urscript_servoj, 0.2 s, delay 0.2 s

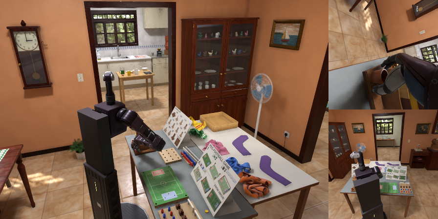R joints 34 26 -92 107 13 -44 0, 318 75 45, 35 0 -94, 1 100 0, 55, tips 12 5 104, 20 73 106, 5 73 105, -8 34 52, -18 33 47. Torso joints 788. Base. Camera -797 -1216 1127, 70 60 -38, 64 -76 -2
servoj([0.5994, 0.4580, -1.6003, 1.8609, 0.2312, -0.7602, -0.0040])
rq_move(81)
set_thumb([0.012, 0.005, 0.104])
set_index([0.020, 0.073, 0.106])
set_middle([0.005, 0.073, 0.105])
set_ring([-0.008, 0.034, 0.052])
set_little([-0.018, 0.033, 0.047])
set_torso([0.788])
set_base([0.000, 0.000, 0.0000])

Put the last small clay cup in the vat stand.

servoj([0.6108, 0.4637, -1.5966, 1.8947, 0.2415, -0.7878, -0.0021])
rq_move(80)
set_thumb([0.012, 0.006, 0.104])
set_index([0.020, 0.074, 0.106])
set_ring([-0.008, 0.034, 0.055])
set_little([-0.018, 0.033, 0.048])
